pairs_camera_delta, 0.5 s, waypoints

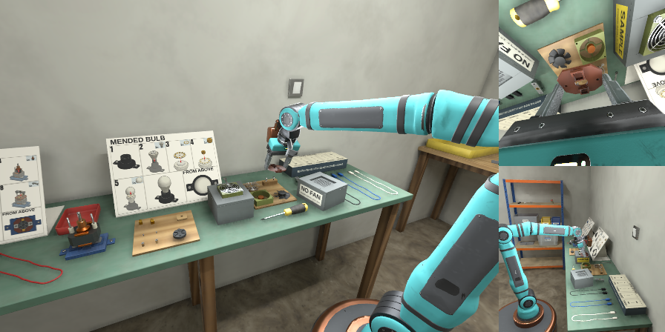R 107 -1 917, -21 73 65, -94 2 -33, 73. Camera 521, 2 -92 -39

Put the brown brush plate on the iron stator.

position x=-214 y=+23 z=-102 rotation rx=-2.8 ry=-7.8 rz=+1.6 grip=-10
